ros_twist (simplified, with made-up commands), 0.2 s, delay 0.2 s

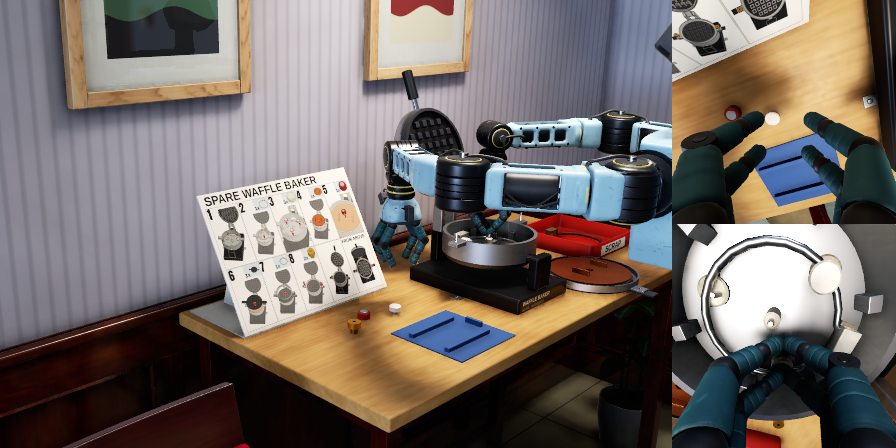R 523 -34 133, 0 0 -100, 93 37 0, 0, tips 18 -7 130, 19 6 131, -19 6 130, -19 -7 130. L 554 254 120, 0 -1 -100, -37 -93 1, 35, tips 19 26 131, 19 -26 131, -19 -26 131, -19 26 131. Base. Camera -495 1502 664, 68 -68 -28, -71 -71 1

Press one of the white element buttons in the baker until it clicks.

right_twist: {linear: {x: 0.000, y: 0.001, z: -0.015}, angular: {x: 0.00, y: 0.00, z: 0.00}}
right_gripper: {position: 0.000}
right_thumb: {thumb_x: 0.000, thumb_y: 0.000, thumb_z: 0.000}
right_index: {index_x: 0.000, index_y: 0.000, index_z: 0.000}
right_middle: {middle_x: 0.000, middle_y: 0.000, middle_z: 0.000}
right_ring: {ring_x: 0.000, ring_y: 0.000, ring_z: 0.000}
left_twist: {linear: {x: -0.001, y: 0.005, z: -0.034}, angular: {x: -0.01, y: -0.02, z: 0.19}}
left_gripper: {position: 0.035}
left_thumb: {thumb_x: 0.000, thumb_y: 0.000, thumb_z: 0.000}
left_index: {index_x: 0.000, index_y: 0.000, index_z: 0.000}
left_middle: {middle_x: 0.000, middle_y: 0.000, middle_z: 0.000}
left_ring: {ring_x: 0.000, ring_y: 0.000, ring_z: 0.000}
cmd_vel: {linear: {x: 0.000, y: 0.000}, angular: {z: 0.00}}
